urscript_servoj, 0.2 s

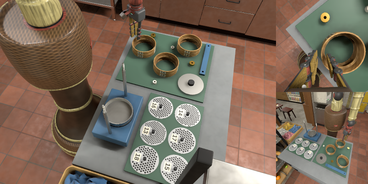R joints -11 25 41 106 -1 8 -19, 446 83 83, 0 0 -100, 52 -85 0, 26. Torso joints 426. Base. Camera 329 -854 959, 7 54 -84, 99 -14 0
servoj([-0.1969, 0.4352, 0.7087, 1.8460, -0.0140, 0.1464, -0.3367])
rq_move(205)
set_torso([0.426])
set_base([0.000, 0.000, 0.0000])

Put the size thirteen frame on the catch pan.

servoj([-0.1977, 0.4688, 0.7230, 1.8226, -0.0255, 0.1211, -0.3252])
rq_move(255)
